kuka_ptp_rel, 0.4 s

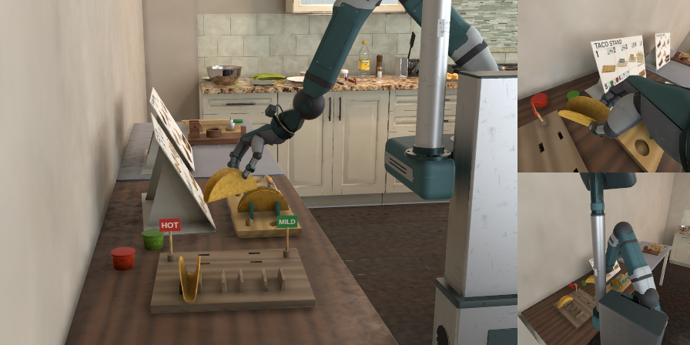R joints -64 32 123 -23 47, 275 514 200, -26 47 -84, 89 46 -1, 35, tips 16 19 124, 22 70 125, 4 70 125. Torso joints 807. Base. Camera -1285 669 597, 96 -12 -25, -13 -99 -1

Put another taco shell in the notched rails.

PTP_REL {A1 8.40, A2 2.17, A3 -3.41, A4 0.63, A5 0.75}
GRIP(20.3)
